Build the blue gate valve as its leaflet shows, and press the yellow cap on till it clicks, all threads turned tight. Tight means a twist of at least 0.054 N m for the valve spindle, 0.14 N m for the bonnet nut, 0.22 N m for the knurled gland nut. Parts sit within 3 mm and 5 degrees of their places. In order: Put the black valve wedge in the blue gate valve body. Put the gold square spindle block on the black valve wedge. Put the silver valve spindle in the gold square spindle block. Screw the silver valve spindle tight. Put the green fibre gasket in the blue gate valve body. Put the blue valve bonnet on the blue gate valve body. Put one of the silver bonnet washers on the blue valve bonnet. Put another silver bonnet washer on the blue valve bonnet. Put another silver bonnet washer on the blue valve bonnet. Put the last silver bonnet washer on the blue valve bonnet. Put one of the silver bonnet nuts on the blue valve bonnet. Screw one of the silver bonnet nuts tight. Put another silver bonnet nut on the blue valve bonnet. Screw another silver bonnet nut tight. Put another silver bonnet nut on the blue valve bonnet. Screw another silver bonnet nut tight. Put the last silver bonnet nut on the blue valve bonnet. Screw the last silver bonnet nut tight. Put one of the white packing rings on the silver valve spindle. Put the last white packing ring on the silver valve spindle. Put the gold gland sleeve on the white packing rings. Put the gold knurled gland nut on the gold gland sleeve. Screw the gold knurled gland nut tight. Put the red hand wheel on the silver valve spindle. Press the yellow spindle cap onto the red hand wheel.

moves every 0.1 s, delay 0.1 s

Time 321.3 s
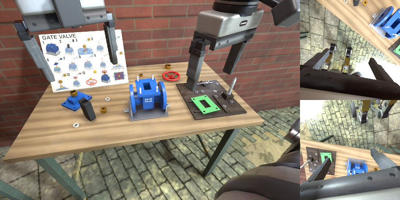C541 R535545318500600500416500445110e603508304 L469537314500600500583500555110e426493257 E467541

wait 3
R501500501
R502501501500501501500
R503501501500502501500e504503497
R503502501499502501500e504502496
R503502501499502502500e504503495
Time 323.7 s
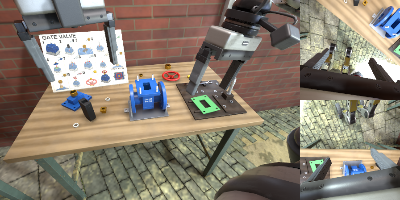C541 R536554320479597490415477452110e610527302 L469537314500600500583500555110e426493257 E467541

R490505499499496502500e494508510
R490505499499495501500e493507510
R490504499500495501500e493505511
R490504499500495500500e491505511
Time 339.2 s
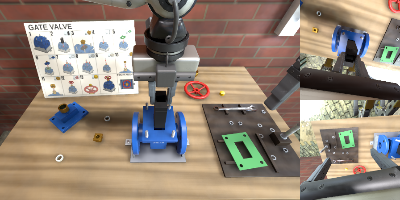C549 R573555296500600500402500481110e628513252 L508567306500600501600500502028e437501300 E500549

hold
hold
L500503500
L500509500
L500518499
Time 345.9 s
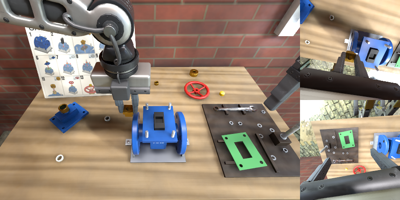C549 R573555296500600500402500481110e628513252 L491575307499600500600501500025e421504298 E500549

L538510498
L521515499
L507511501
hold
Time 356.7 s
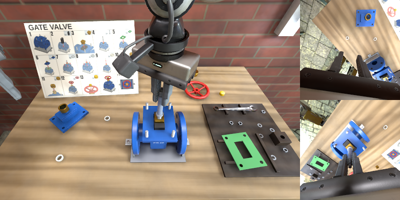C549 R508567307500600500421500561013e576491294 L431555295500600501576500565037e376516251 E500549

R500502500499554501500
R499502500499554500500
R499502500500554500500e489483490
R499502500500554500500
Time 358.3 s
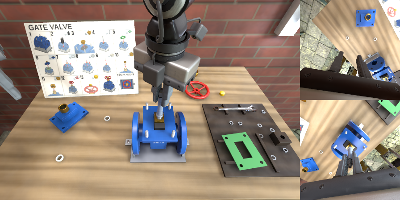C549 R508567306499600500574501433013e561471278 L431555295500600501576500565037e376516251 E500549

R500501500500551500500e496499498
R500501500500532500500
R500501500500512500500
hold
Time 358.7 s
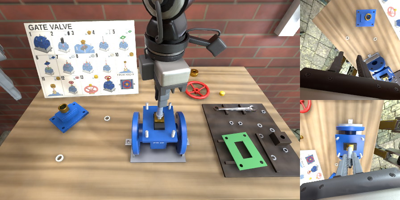C549 R508567306500600500525500403013e560470278 L431555295500600501576500565037e376516251 E500549

hold
R500502500500499500511
hold
hold
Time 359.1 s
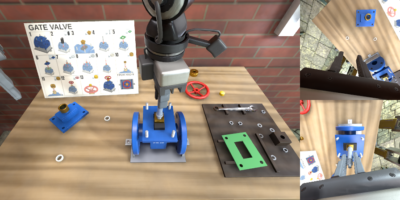C549 R508567306500600500524500403018e560470278 L431555295500600501576500565037e376516251 E500549

hold
R500499500500496500500
R500499500500477500500
R500500500500456500500
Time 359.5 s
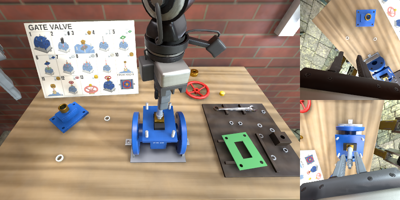C549 R508567306500600500530500405024e560471278 L431555295500600501576500565037e376516251 E500549

R500500500500446500500
R500500500500445500500
R500500500500445500500
R500500500500445500500
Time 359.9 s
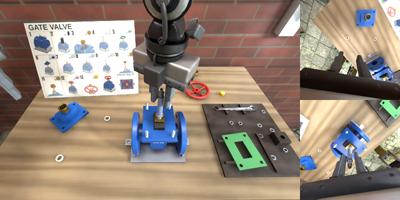C549 R508567306500600500584500445024e567477284 L431555295500600501576500565037e376516251 E500549

R500500500500445500500
R500500500501445500500
R500500500501445500500e509515510
R500500500500445500500
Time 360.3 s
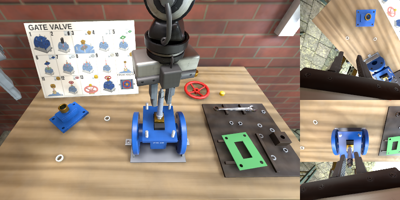C549 R508567306500600501594500534024e573484290 L431555295500600501576500565037e376516251 E500549

R500500500500444500500
R500500501500444500500e506514508
R500500500500445500500
R499500500500445500500
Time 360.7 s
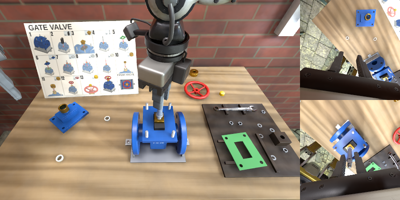C549 R508567306500600500548500588024e576491294 L431555295500600501576500565037e376516250 E500549

R500500500500445500500
R500500500500445500500e504512505
R500500500500444500500
R500500500500444500500
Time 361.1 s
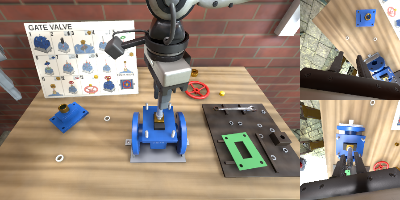C549 R508567306500600500459500591024e578497297 L431555295500600500576500565037e376516250 E500549

R500500500500445500500e503512505
R500500500501445500500
R500500499501444500500
R500500500500448500500e501509503
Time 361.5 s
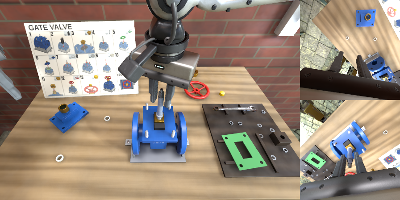C549 R508567306499600500409499542024e579503299 L431555295500600501576500565037e376516251 E500549

R500500500500468500500
R500500500500488500500
hold
R500500500500500500486
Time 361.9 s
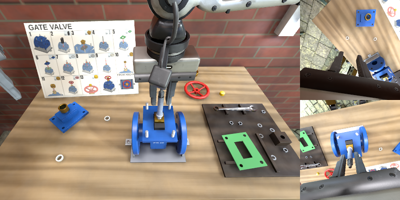C549 R508567306499600500400499492024e580505300 L431555295500600501576500565037e376516251 E500549

hold
hold
hold
R500500500500504500496
R500500500500523500500
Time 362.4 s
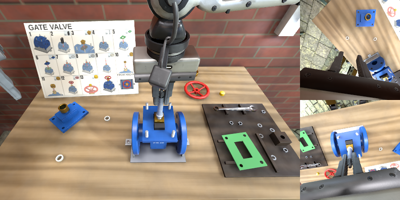C549 R508567306499600500400499493013e580505300 L431555295500600501576500565037e376516251 E500549

R500500500500544500500
R500500500499554500500
R500501500499555500500e497487495
R500501500500555500500
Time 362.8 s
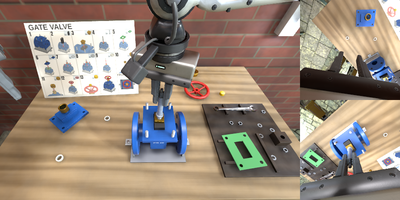C549 R508567306500600500411500545013e579503299 L431555295500600501576500565037e376516251 E500549

R500501500500555500500
R500501500500556500500
R500501500500556500500e496485494
R500501500500555500500
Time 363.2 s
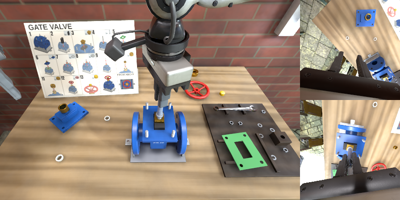C549 R508567306500600500472500596013e578497297 L431554295500600501576500565037e376516251 E500549

R500501500500555500500
R500501500500556500500e494485492
R500501500500556500500
R500501500500555500500
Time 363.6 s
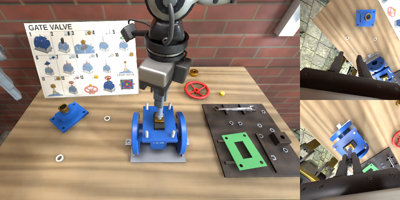C549 R508567306500600500552500586013e576491294 L431555295500600501576500565037e376516251 E500549

R500501500500555500500e492483490
R500501500500555500500
R500501500500555500500
R500501500500556500500
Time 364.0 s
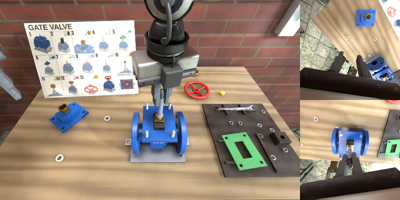C549 R508567306500600500598500521013e572484290 L431555295500600501576500565037e376516251 E500549

R500501500500556500500
R500501500500555500500e485482486
R500501500500555500500
R500501500500555500500
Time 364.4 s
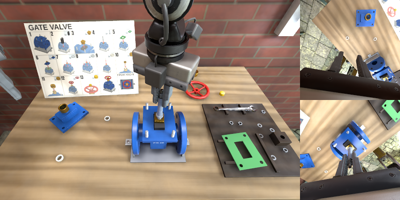C549 R508567306500600500587500451013e567477285 L431555295500600501576500565037e376516251 E500549

R500501500500552500500
R500500500500533500500
hold
hold
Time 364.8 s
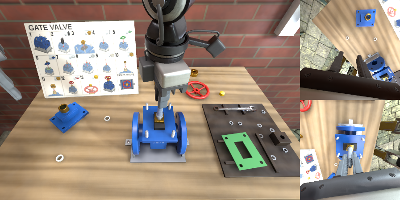C549 R508568306500600500528500404013e561471279 L431555295500600501576500565037e376516251 E500549

R499500500500500500500
hold
hold
R500500500
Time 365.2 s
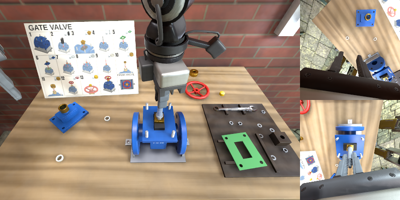C549 R508568306500600500524500403013e560471279 L431555295500600501576500565037e376516251 E500549

hold
R500500500500500501510
hold
hold
hold
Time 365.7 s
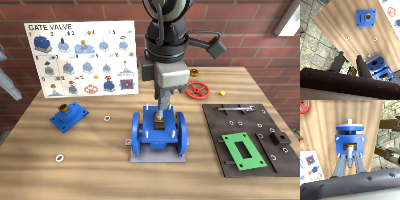C549 R508568306499600500524500403023e561471279 L431555295500600501576500565037e376516251 E500549

R500500500500487500500
R500500500500465500500
R500500500500450500500
R500501501500446500500
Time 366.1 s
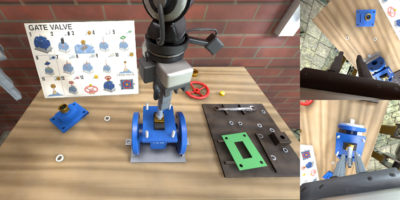C549 R508568306499600500546500411023e563473281 L431555295500600501576500565037e376516251 E500549

R500500500501445500500
R500500500501445500500
R500500500500445500500
R500500501500445500500e509515510
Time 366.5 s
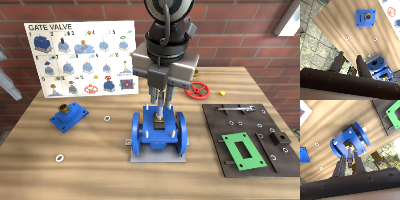C549 R508568306499600500593501463023e570481288 L431555295500600501576500565037e376516250 E500549

R500500500501445500500
R500500499501444500500
R500501500500444500500
R500501501500445500500
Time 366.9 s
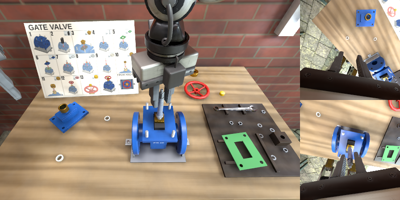C549 R508567306499600500590500543023e574487292 L431555295500600501576500565037e376516251 E500549

R500500500500445500500e505513507
R500500499500445500500
R500500500501445500500
R500500500501444500500
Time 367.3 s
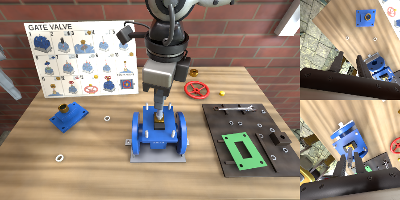C549 R508568306499600500529500596023e577494296 L431555295500600501576500565037e376516251 E500549

R500500500500444500500e503512505
R500500500500445500500
R500500500500445500500
R500500500500445500500
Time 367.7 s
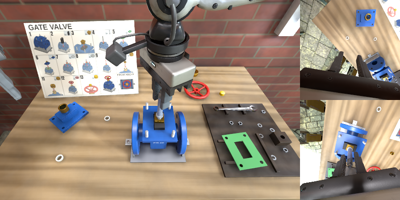C549 R508567307499600500441499581023e579500298 L431555295500600501576500565037e376516251 E500549

R500500500500445500500e501510504
R500500500501444500500
R500500500501456500500
R500501500500479500500
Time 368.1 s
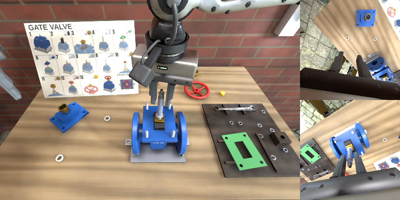C549 R508567306499600500403499522023e580505300 L431554295500600501576500565037e376516251 E500549

hold
R500500500500500500500
R500500500500500500487
hold
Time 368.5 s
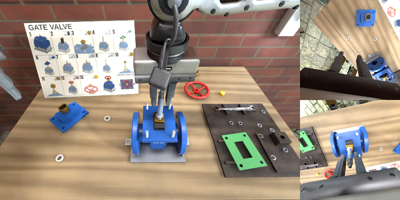C549 R508568306499600500400499493023e580506301 L431555295500600501576500565037e376516251 E500549

hold
hold
R499500500500512500496
R499500500500534500500e498491497
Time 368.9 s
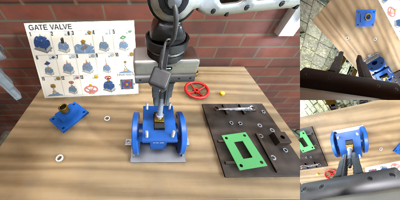C549 R508568307499600500400499495013e580506301 L431555295500600501576500565037e376516251 E500549

R500500500500550500500
R500500500500555500500
R500500500500555500500e499486495
R500500500500555501500
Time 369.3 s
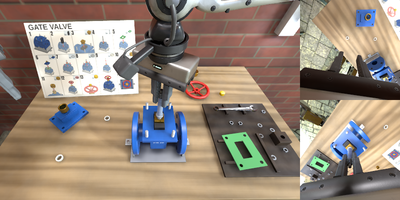C549 R508568306500600500422500562013e579502299 L431554295500600501576500565037e376516251 E500549

R500500500500556501500
R499500500500556500500
R499500500500555500500e495486494
R499500500500555501500
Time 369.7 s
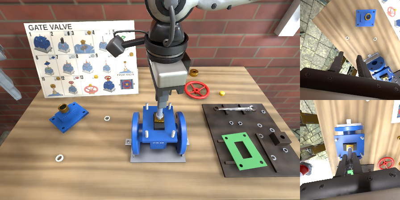C549 R508568306500600500482500598013e578497297 L431555295500600501576500565037e376516251 E500549

R500500500500556501500
R500500500500556500500e494484492
R500500500500555500500
R499500500500555500500
